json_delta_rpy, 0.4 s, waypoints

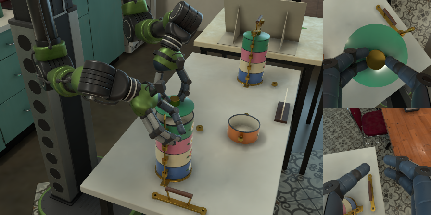R 579 -341 316, 76 -2 -65, -3 -100 0, 21, tips 0 -20 145, 12 19 146, -12 18 146. L 486 -153 291, 26 -20 -94, -67 -75 -2, 24, tips 0 20 144, 12 -21 146, -12 -21 146. Base. Camera 845 -969 842, -37 75 -55, 90 44 0

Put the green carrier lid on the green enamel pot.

{"right": {"position": {"x": 0.2, "y": -0.3, "z": -0.1}, "rotation": {"roll": -0.1, "pitch": 0.0, "yaw": 0.0}, "thumb": {"thumb_x": 0.0, "thumb_y": 0.1, "thumb_z": 0.0}, "index": {"index_x": 0.0, "index_y": 0.8, "index_z": 0.5}, "middle": {"middle_x": 0.0, "middle_y": -0.4, "middle_z": -0.1}}, "left": {"position": {"x": -0.3, "y": -0.1, "z": -4.9}, "rotation": {"roll": 0.1, "pitch": 0.1, "yaw": 0.2}, "grip": 0.07, "thumb": {"thumb_x": 0.0, "thumb_y": -10.3, "thumb_z": -3.2}, "index": {"index_x": 0.0, "index_y": 9.9, "index_z": -3.0}, "middle": {"middle_x": 0.0, "middle_y": 9.9, "middle_z": -3.0}}}
